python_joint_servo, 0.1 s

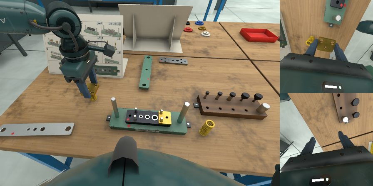R joints 106 106 -88 116 -87 108 -60, 270 -500 1042, 0 -1 -100, 95 -32 0, 76. L joints 117 35 -114 108 -72 76 -36, 427 131 1014, 0 0 -100, -98 21 0, 54. Torso joints 400. Base. Head -5 48. Camera 108 -7 1327, 67 -6 -74, -9 -100 0
right.servo_j([1.853, 1.849, -1.536, 2.028, -1.510, 1.884, -1.055])
right.gripper.move(0.076)
left.servo_j([2.035, 0.605, -1.990, 1.881, -1.250, 1.332, -0.621])
left.gripper.move(0.054)
torso.move(0.400)
base.move(0.000, 0.000, 0.000)
head.move(-0.087, 0.837)

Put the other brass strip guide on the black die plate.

right.servo_j([1.853, 1.850, -1.536, 2.028, -1.510, 1.884, -1.056])
left.servo_j([2.027, 0.479, -1.944, 1.875, -1.225, 1.319, -0.494])
left.gripper.move(0.044)
